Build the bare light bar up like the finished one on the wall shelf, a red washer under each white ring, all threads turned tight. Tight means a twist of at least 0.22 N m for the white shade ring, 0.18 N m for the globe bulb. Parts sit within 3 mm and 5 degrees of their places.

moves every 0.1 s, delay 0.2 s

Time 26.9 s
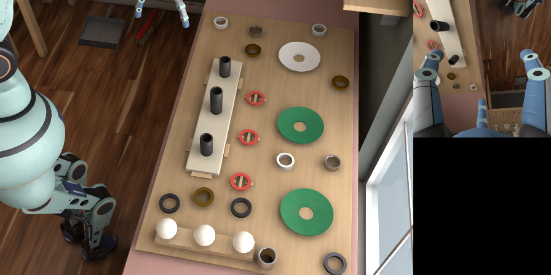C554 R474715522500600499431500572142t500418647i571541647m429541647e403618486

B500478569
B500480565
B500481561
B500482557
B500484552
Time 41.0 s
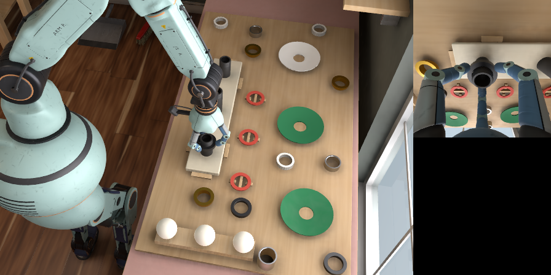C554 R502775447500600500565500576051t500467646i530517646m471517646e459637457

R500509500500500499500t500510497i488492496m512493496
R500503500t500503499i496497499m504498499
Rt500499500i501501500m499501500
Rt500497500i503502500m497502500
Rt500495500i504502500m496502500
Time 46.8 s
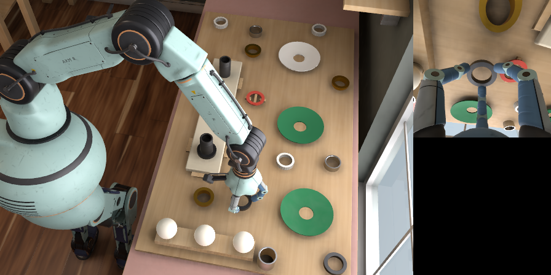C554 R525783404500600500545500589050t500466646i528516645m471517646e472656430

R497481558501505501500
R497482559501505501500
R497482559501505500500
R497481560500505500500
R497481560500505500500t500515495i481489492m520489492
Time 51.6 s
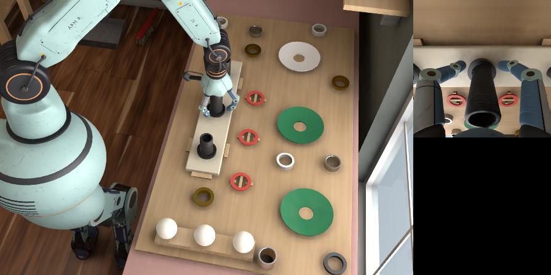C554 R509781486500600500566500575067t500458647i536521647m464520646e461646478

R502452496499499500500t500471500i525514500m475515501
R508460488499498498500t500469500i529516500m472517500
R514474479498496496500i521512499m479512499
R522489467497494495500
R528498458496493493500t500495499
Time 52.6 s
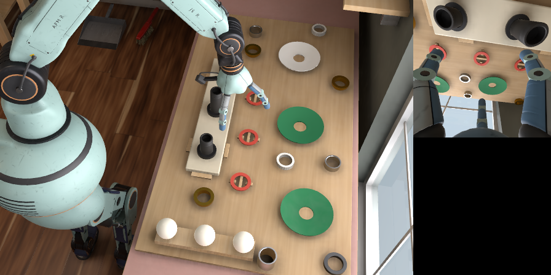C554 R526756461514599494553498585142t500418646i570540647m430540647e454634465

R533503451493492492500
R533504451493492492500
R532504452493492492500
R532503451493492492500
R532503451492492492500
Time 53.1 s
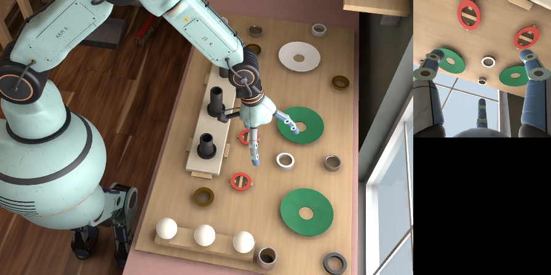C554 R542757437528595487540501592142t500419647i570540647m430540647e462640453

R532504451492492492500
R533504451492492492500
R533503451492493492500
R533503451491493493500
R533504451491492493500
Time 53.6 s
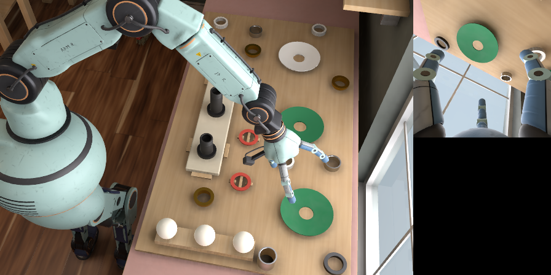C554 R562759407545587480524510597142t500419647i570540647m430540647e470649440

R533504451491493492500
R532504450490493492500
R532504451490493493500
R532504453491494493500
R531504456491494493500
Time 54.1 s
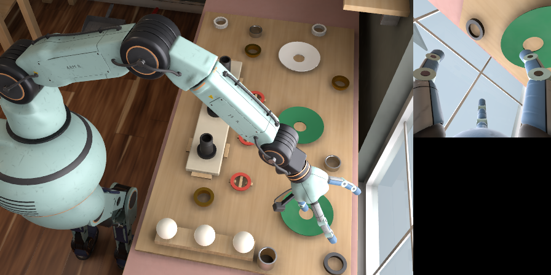C554 R580761380558577474513523596142t500419647i570540647m430540647e476666426

R525504464492495494500
R519504472494497496500
R512506484496498497500
R506508494
R502506499
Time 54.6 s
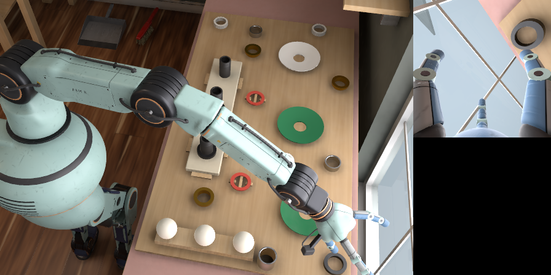C554 R594762358567567469506536593142t500419647i570540647m430540647e479689413

hold
hold
hold
R500505499
R500510499
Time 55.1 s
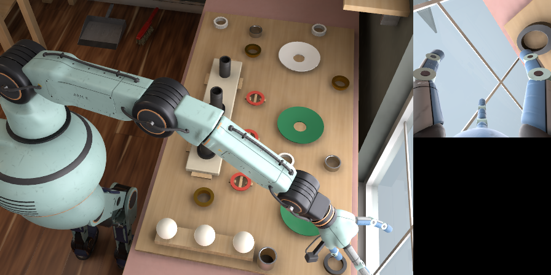C554 R595765356569566469506538592142t500419647i570540647m430540647e479694412

R500515498
R500517498
R500516499
R499511500
R494507503501500502500
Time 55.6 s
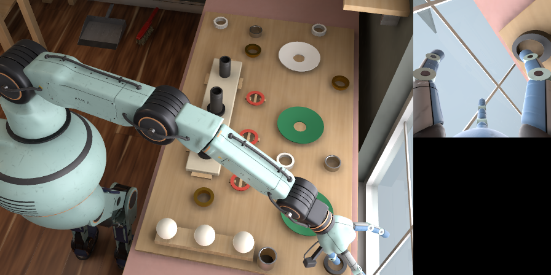C554 R595771356569566469506538592142t500419647i570540647m430540647e479699412

R488503505502500505500
R482502507502500506500
R478503508503500507500
R478503509504500508500
R478503509504500508500
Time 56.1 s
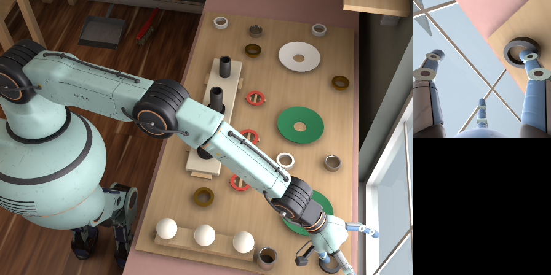C554 R589774358564571471503536593142t500419647i570540647m430540647e479695412

R478504508503500508500
R478504508503500508500
R478504509504500508500
R478504509504500508500
R478504509503500508500
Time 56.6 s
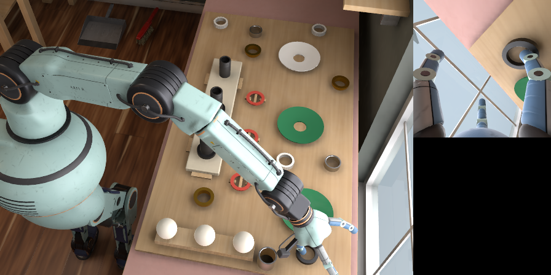C554 R577777363554581476499530596142t500419647i570540647m430540647e478683414

R479504508503500508500
R483503507503500506500
R487502505502500505500t500506500i495497500m505497500
R492496503502501504500t500512500i490494500m510494500
R495492502503502504500t500512500i490494500m510495500
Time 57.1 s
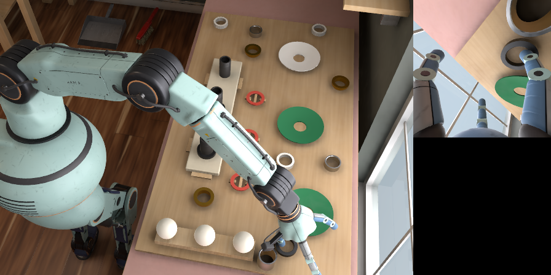C554 R567779367544588480496524597142t500419647i570540647m430540647e476675415

R491496504507507508500t500509500i491495500m509495500
R486502507512512515500t500506500i491495500m509495500
R482506509514516520500t500504500i491495500m509495500
R479507509514517522500t500505500i491495500m509495500
R482506507511514518500t500506500i491495500m509495500
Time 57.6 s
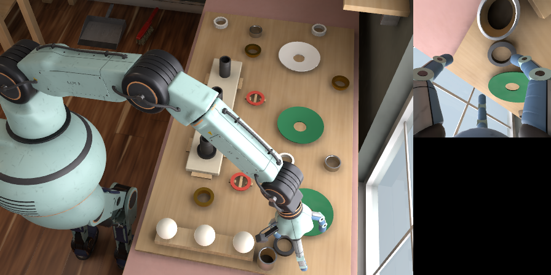C554 R560778371525596489506510599112t500435647i555532647m445532647e476676415

R489503504507510512500t500508500i491495500m509495500
R495502503503505507500t500508500i491494500m510494500
R498501501t500508500i496498500m504498500
Rt500508500i496498500m504498500
Rt500508500i497498500m503498500
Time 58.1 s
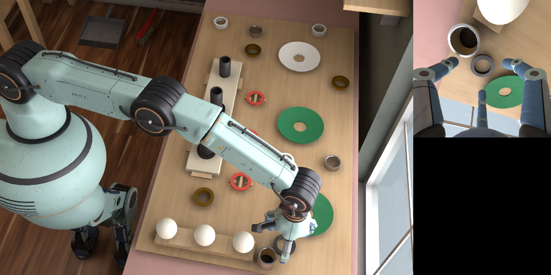C554 R553780374500600500523500597084t500445647i542524647m458524647e478692411

Rt500499500
Rt500508499i486492497m515491497
Rt500518496i475486492m525485492
R500503501t500502500i504502500m496502500
R501507501500502500500i512507502
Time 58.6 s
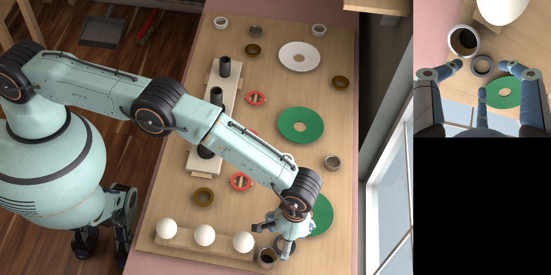C554 R552780374500600500523500597064t500455646i532519646m468518646e478692411

R501512501500504500500
R501517500500505500500
R500518500500504500500
R501512500
R500506501
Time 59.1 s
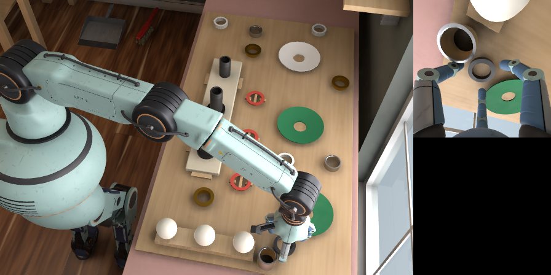C554 R553786374499600500529500596075t500454647i539522647m461522647e479696411

R500503500
hold
R500500500
Rt500512500i490494500m510494500
hold
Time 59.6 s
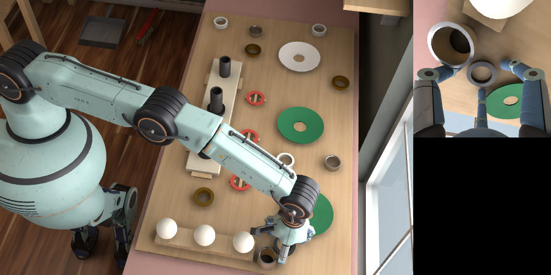C554 R553789374500600500529500596075t500454647i539523646m460523647e479699411

Rt500508500i494496500m507496500
Rt500509498i488493497m512494497
Rt500518494i478487491m522488491
Rt500519493i477487490m523487490
Rt500516494i479489492m520488492
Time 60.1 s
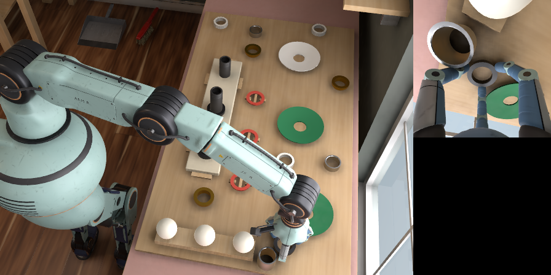C554 R553788374500600500529500596053t500466647i530517646m470517646e479699411

Rt500514495i481490493m518489493
Rt500513496i482490494m517489494
hold
Rm516490494
R500496500i483491494
R500489500t500512496
R499481505
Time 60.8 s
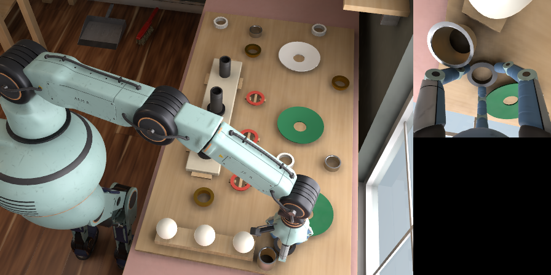C554 R553788374500600500529500596051t500467646i529517646m471517646e479699411

R497474515500501500500
R496475529500503500500
R493483545500504500500
R491490556500504500500
R491492560501505500500
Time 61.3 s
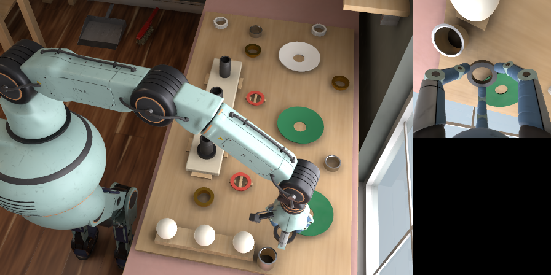C554 R552778381500600500531500595051t500467646i529517646m471517646e479684416

R490493561501505501500
R490494562501505501500
R490494562500505500500
R490493561500505500500
R490493561501505501500
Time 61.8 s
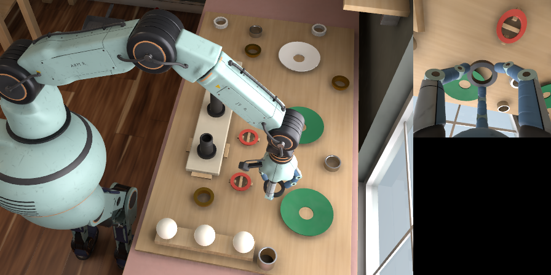C554 R547774409500600500539500592051t500467646i529517646m471517646e477664435

R491493561501505501500
R491493562501505500500
R490493562500505500500
R490493561500505501500
R491493562501505501500
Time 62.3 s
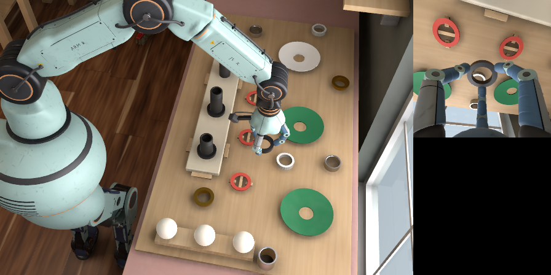C554 R542770446500600500549500587051t500467646i529517646m471517646e473655454

R491494561501504500500
R490493560501504500500
R490493561501505500500
R490493561501505500500
R490493561500505500500
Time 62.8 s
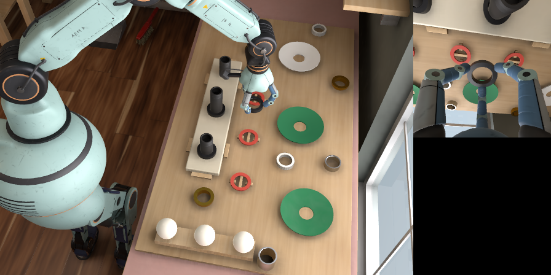C554 R537767476500600500555500583051t500467646i529517646m471517646e468651471

R490493560500505500500
R492494555501504500500
R493495546501504501500
R495497534
R496498522501502500500
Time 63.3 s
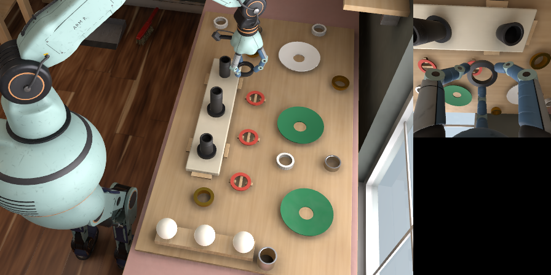C554 R532763512500600499564500577051t500467646i529517646m471517646e463653486

R498499510
R499499504
hold
hold
hold
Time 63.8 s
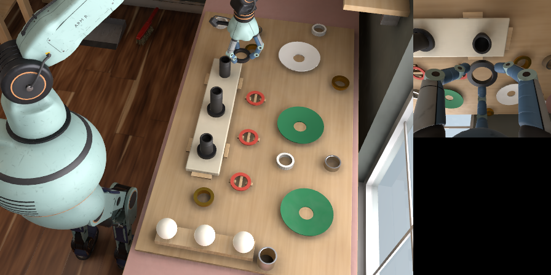C554 R530762522500600500566500575051t500467646i529517646m471517646e462656491

R493501500
R485502502
R477503504
R472505505
R478509504
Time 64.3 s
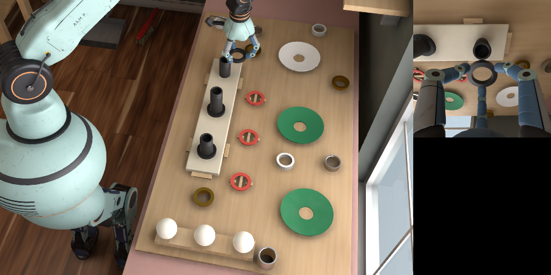C554 R527762523500600500566500575051t500467646i529517646m471517646e460654491

R488512502
R495514501
R498516500
R500522500
R501528500
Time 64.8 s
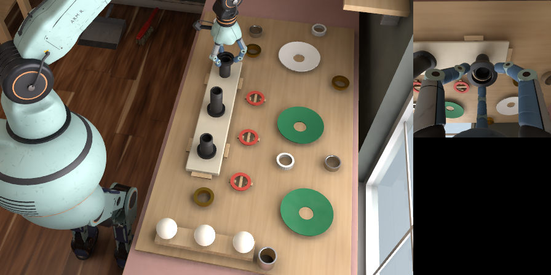C554 R517769525500600500566500575051t500467646i529517646m471517646e457651494

R501529500
R500527500
R500519499
R500509499t500509498i487492496m512492497
R500503500t500503499i495497499m504497499
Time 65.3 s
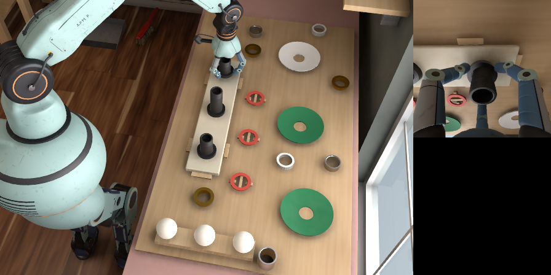C554 R518782525500600500566500575051t500467646i529517646m471517646e461660496

Rt500499500i501501500m499500500
Rt500497500i503502500m497502500
Rt500495500i504503500m496502500
Rt500494500i505503500m495503500
hold
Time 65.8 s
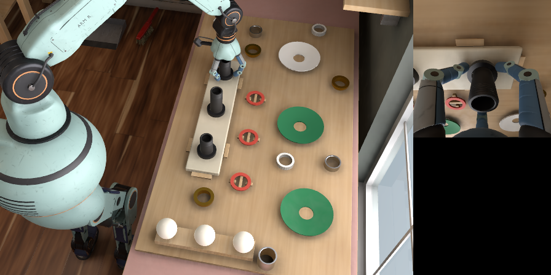C554 R517784525500600500566500575056t500464646i532518646m468518646e462661496

Ri502501500
hold
hold
R500493500
R500485500
R500473500
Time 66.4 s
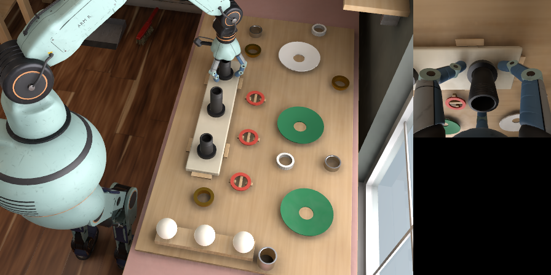C554 R517784525500600500566500575066t500459646i536520646m464520646e462661496

R500464499t500493500i506503500m494503500
R504456496500501499500t500481500i516509500m484509500
R509455491499502498500t500471500i525515500m475515500
R518467481499505497500t500474500i523514500m477514500
R529480472500509494500t500485500
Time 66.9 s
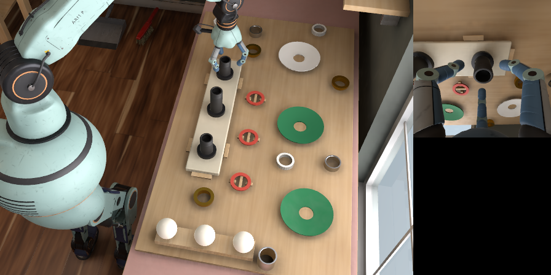C554 R518768524501600501567499575079t500451646i541523647m459523647e457651493

R537493465500511492500t500494500
R540501460501512491500t500498500m498501500
R542505458501512491500
R542505458501512490500t500501500
R542505459502512490500t500501500
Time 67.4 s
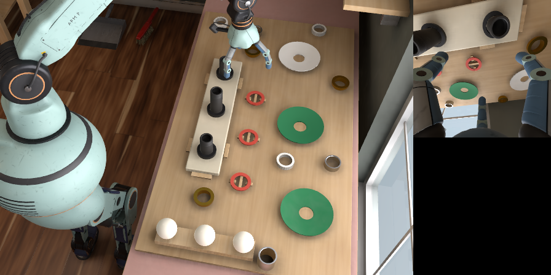C554 R534759508512599500577491563132t500426647i564537647m436537647e459647484

R541504459502512490500
R542505458502512490500
R542504459503512490500
R542504459504511490500
R542505459504511490500
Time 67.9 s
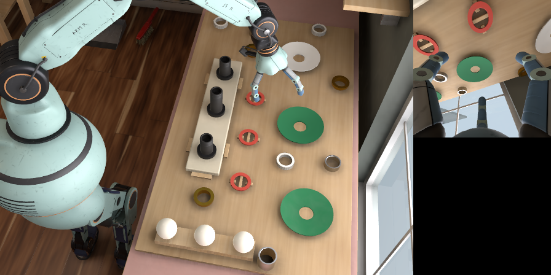C554 R558761485529596498586475543132t500426647i564537647m436537647e468653474

R542505459504511490500
R542505459504511489500
R542505458505511489500
R542505458506511490500
R541505460506510490500
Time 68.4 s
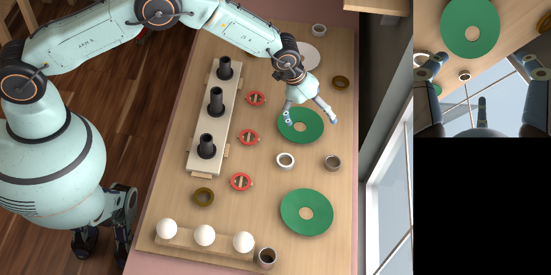C554 R581763463545589498587457522132t500426647i564537647m436537647e477664462

R540505462506510490500
R534504467505508491500
R527503474504506493500
R519502483503504495500
R511501490502503496500
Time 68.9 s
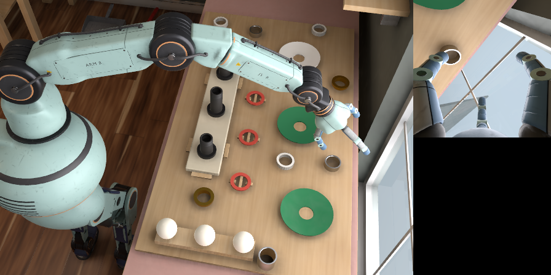C554 R602766441559581497581441501132t500426647i564537647m436537647e485683449

R505500496
hold
hold
hold
R500506500
